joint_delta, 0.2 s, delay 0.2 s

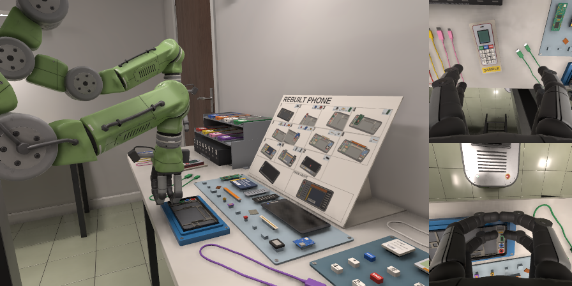R joints -26 -29 41 93 141 136 67, 314 -28 30, -12 16 -98, -1 99 16, 0, tips 18 -8 130, 18 5 130, -18 12 132, -18 -12 132. L joints 15 -32 88 58 63 -152 139, 432 289 173, 0 0 -100, 0 -100 0, 126, tips 18 74 147, 18 -74 147, -18 -74 147, -18 74 147. Torso joints 732. Base. Camera 207 -693 303, 34 92 -19, 93 -36 -5

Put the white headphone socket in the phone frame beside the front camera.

R500506487496511482510500t500501500i500498499m500495497r500505498 L500499500501500500500500 B500500500
